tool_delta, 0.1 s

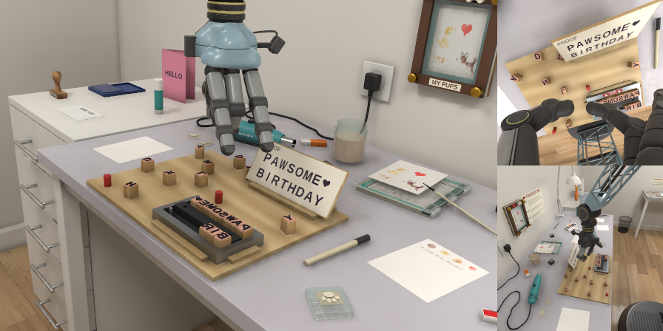R -30 264 804, 0 100 -1, 34 -1 -94, 18, tips 0 -22 158, 30 124 157, 0 20 160, -30 124 157. Base. Camera 399, 2 38 92, 100 -5 0

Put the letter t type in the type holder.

R519480500501500454501t500500500i500501499m500499500r500500500 B500500500
